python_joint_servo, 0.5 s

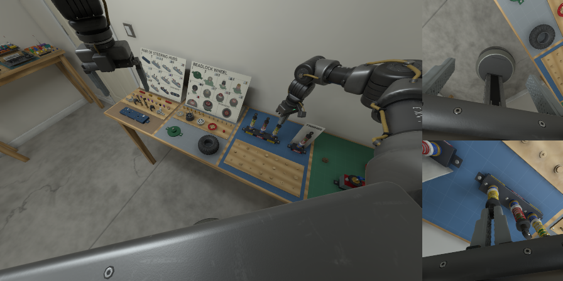R joints 91 49 -110 70 -72 7 103, 561 -493 160, -1 -1 -100, -16 99 -1, 7. L joints 129 16 -117 87 -78 38 157, 550 168 460, 0 0 -100, 0 -100 0, 110. Torso joints 903. Base. Camera 121 -15 723, 57 -11 -81, -20 -98 0
right.servo_j([1.581, 0.857, -1.918, 1.221, -1.261, 0.117, 1.793])
right.gripper.move(0.007)
left.servo_j([2.259, 0.275, -2.037, 1.525, -1.360, 0.670, 2.734])
left.gripper.move(0.110)
torso.move(0.903)
base.move(0.000, 0.000, 0.000)

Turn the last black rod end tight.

right.servo_j([1.605, 0.853, -1.947, 1.225, -1.252, 0.138, 1.994])
right.gripper.move(0.000)
left.servo_j([2.267, 0.271, -2.041, 1.512, -1.366, 0.682, 2.721])
torso.move(0.898)
